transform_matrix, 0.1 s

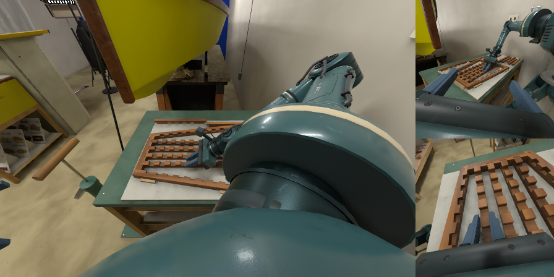R 345 -291 42, 63 45 -63, 60 -80 3, 19. L 446 97 216, -25 -97 -7, -94 26 -21, 110. Base. Head -53 43. Camera 79 -66 493, 44 -58 -69, -80 -60 0
right matrix: 0.490 0.605 0.628 0.345 0.402 -0.796 0.452 -0.291 0.773 0.031 -0.633 0.042; gripper: 0.019
left matrix: -0.219 -0.944 -0.247 0.446 -0.015 0.256 -0.967 0.097 0.976 -0.208 -0.070 0.216; gripper: 0.110
base: 0.000 0.000 0.000
head: -0.926 0.758

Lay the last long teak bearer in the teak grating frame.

right matrix: 0.500 0.605 0.620 0.345 0.389 -0.796 0.463 -0.291 0.774 0.010 -0.633 0.039; gripper: 0.000
